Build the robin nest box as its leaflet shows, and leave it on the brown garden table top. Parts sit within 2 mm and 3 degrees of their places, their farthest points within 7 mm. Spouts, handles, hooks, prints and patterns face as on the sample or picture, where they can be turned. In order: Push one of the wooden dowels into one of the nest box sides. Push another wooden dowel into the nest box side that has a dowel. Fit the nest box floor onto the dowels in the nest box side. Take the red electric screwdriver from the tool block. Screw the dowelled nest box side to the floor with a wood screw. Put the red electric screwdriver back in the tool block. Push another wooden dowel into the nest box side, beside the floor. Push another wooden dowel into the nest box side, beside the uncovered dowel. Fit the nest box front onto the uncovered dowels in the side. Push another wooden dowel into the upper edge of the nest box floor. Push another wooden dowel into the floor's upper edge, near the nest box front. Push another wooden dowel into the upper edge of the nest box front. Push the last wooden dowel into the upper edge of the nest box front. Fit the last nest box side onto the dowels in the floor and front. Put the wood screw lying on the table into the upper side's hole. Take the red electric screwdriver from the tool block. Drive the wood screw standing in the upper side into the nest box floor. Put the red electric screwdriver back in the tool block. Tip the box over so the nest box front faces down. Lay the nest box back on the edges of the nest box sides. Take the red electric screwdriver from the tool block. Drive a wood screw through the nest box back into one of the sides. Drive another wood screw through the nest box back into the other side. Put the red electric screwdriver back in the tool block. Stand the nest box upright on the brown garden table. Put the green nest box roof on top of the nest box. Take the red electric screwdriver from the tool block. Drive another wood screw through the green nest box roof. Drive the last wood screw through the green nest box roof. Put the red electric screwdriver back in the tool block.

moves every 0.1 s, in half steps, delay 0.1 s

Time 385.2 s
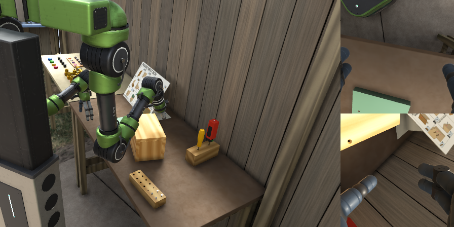C528 R506666574519557580473425560054t500464645i512535646m488536647e456663472 L397700597505599488442513580125t500572646i512430647m488430647e358662519

R470484550522562541500
R475490546519562542500
R481496544515562544500 L499498498
R490500545513562544500
R500500545512562542500
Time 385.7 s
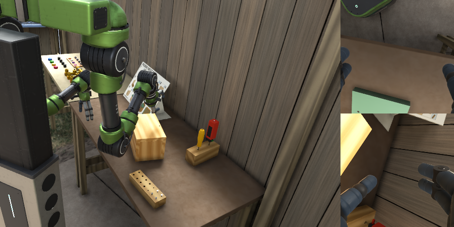C528 R501663583536555575519416551054t500464645i512535646m488536647e458662479 L397700597505599488442513580125t500572646i512430647m488430647e358662519

R511504545510562543500
R521508541508564542500
R534512536504564543500
R545514532502564542500
R559516524500564543500
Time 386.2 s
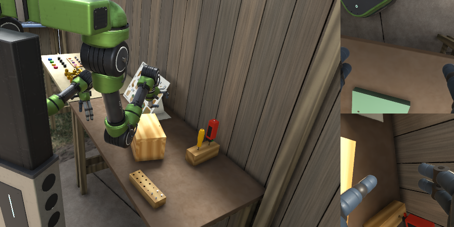C528 R504665592548564560560426530054t500464645i512535646m488536647e462659491 L397700597505599488442513580125t500572646i512430647m488430647e358662519

R567516517497564542500
R578514508495564543500
R586512501493564543500
R597508490491562542500
R607506482491562542500
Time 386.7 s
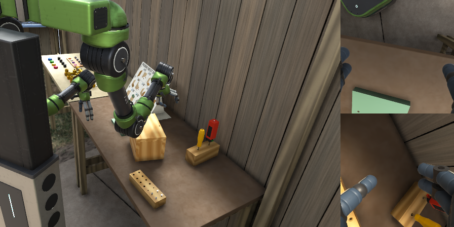C528 R518669595549580536585448501054t500464645i512535646m488536647e470653503 L397700597505599488442513580125t500572646i512430647m488430647e358662519

R613502471491562542500
R620496461491564542500
R626490448491564542500
R630486438491564542500
R631480429495562541500
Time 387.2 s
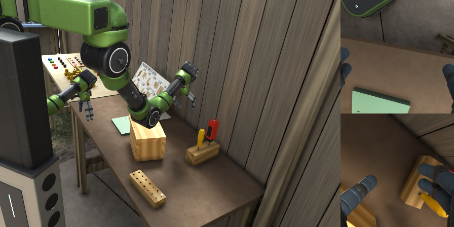C528 R541670589534593512590472466054t500464645i512535646m488536647e486644511 L397700597505599488442513580125t500572646i512430647m488430647e358662519

R631476423496562540500
R628470415500560539500
R625468412501558536500
R608472415502550532500
R590480424501542525500
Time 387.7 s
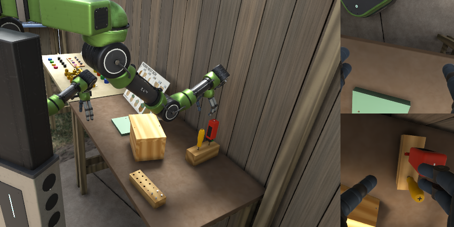C528 R566665574510600501574493433054t500464645i512535646m488536647e506633510 L397700597505599488442513580125t500572646i512430647m488430647e358662519

R558502445500528517500
R533518468
R511522485500508504500
hold
hold
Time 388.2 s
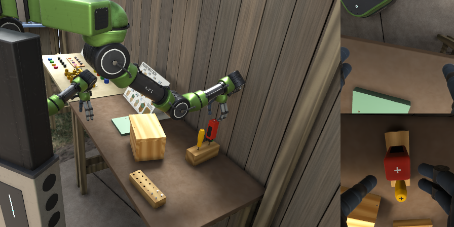C528 R576667566500600500563500422054t500464645i512535646m488536647e515627506 L397700597505599488442513580125t500572646i512430647m488430647e358662519

hold
R497500499
hold
hold
R496516500499500498500
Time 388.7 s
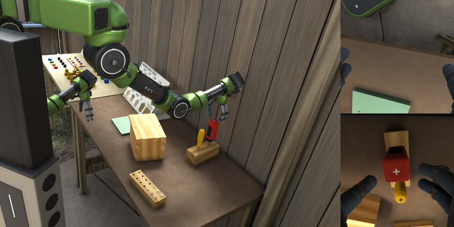C528 R576667566500600500563500422054t500464645i512535646m488536647e515627506 L397700597505599488442513580125t500572646i512430647m488430647e358662519

R496536500
R496560500
R497578499
R497588499
R497592497
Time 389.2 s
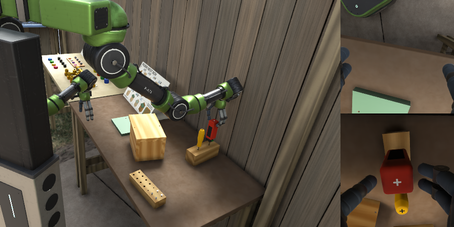C528 R576678566500600500562500422054t500464645i512535646m488536647e514628505 L397700597505599488442513580125t500572646i512430647m488430647e358662519

R497586497
R497576497
R497560499
R497546499
R497532499
